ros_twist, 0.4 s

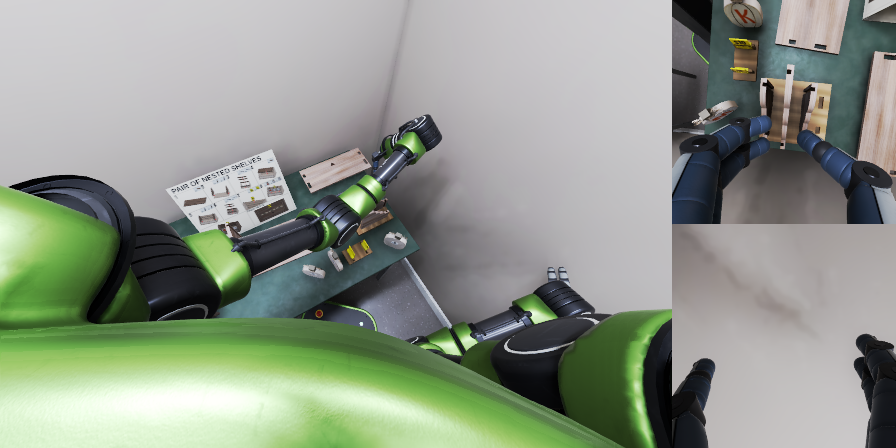R 318 -611 288, 58 -56 -60, 82 41 41, 126, tips 0 -75 146, 12 74 147, -12 74 147. L 616 -35 299, -21 16 -96, 75 66 -5, 24, tips 0 21 145, 12 -20 147, -12 -20 147. Base. Camera 93 11 966, 41 9 -91, 21 -98 0

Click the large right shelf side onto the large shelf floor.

right_twist: {linear: {x: 0.002, y: 0.000, z: -0.086}, angular: {x: 0.00, y: 0.00, z: 0.00}}
right_gripper: {position: 0.126}
right_thumb: {thumb_x: 0.000, thumb_y: 0.000, thumb_z: 0.000}
right_index: {index_x: 0.000, index_y: 0.000, index_z: 0.000}
right_middle: {middle_x: 0.000, middle_y: 0.000, middle_z: 0.000}
left_twist: {linear: {x: -0.001, y: 0.002, z: -0.088}, angular: {x: 0.00, y: 0.00, z: 0.00}}
left_gripper: {position: 0.024}
left_thumb: {thumb_x: 0.000, thumb_y: 0.000, thumb_z: 0.000}
left_index: {index_x: 0.000, index_y: 0.000, index_z: 0.000}
left_middle: {middle_x: 0.000, middle_y: 0.000, middle_z: 0.000}
cmd_vel: {linear: {x: 0.000, y: 0.000}, angular: {z: 0.000}}
